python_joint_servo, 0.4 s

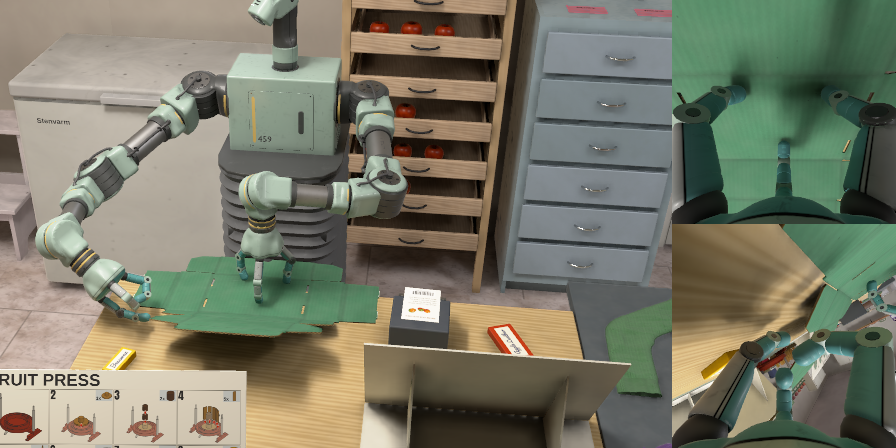R joints 67 34 -53 49 -95 88 61, 672 -207 834, 22 78 -59, -21 63 75, 9, tips 0 0 147, 17 9 108, -16 10 108. L joints 80 14 -78 91 -143 123 152, 502 16 817, 1 -1 -100, -50 87 -1, 94, tips 0 55 147, 48 -28 146, -47 -27 146. Torso joints 248. Base. Camera 2087 317 1938, -85 -7 -51, -10 100 2
right.servo_j([1.177, 0.597, -0.930, 0.862, -1.659, 1.536, 1.062])
right.gripper.move(0.009)
right.move_thumb(0.000, 0.000, 0.147)
right.move_index(0.017, 0.009, 0.108)
right.move_middle(-0.016, 0.010, 0.108)
left.servo_j([1.388, 0.243, -1.359, 1.582, -2.499, 2.145, 2.655])
left.gripper.move(0.094)
left.move_thumb(0.000, 0.055, 0.147)
left.move_index(0.048, -0.028, 0.146)
left.move_middle(-0.047, -0.027, 0.146)
torso.move(0.248)
base.move(0.000, 0.000, 0.000)

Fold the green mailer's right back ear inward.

right.servo_j([1.177, 0.608, -0.948, 0.882, -1.668, 1.559, 1.079])
right.gripper.move(0.010)
left.servo_j([1.371, 0.240, -1.367, 1.574, -2.505, 2.134, 2.656])
left.gripper.move(0.097)
left.move_thumb(0.000, 0.054, 0.147)
left.move_index(0.049, -0.030, 0.147)
left.move_middle(-0.050, -0.030, 0.147)
